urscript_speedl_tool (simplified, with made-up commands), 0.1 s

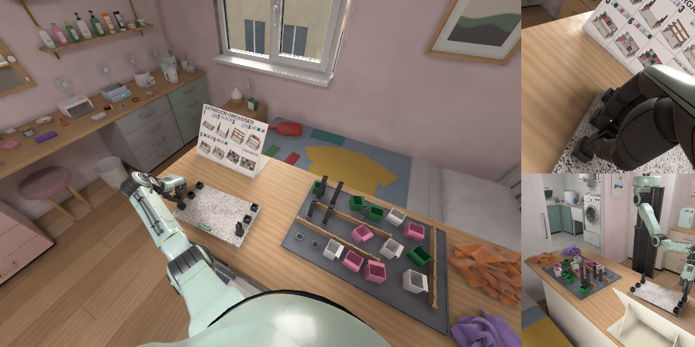R -377 741 558, -1 100 2, 39 -2 92, 14, tips 20 40 148, 30 73 149, 8 73 149, -13 52 68. Base. Camera 844, 0 73 69, 100 0 0

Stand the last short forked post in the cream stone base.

speedl(in_tool([-0.001, -0.001, 0.057, 0.00, 0.12, -0.01]), a=5)
rq_move(255)
set_thumb([0.000, 0.000, 0.000])
set_index([0.000, 0.000, 0.000])
set_middle([0.000, 0.000, 0.000])
set_ring([0.000, 0.000, 0.000])
set_base([0.000, 0.000, 0.00])
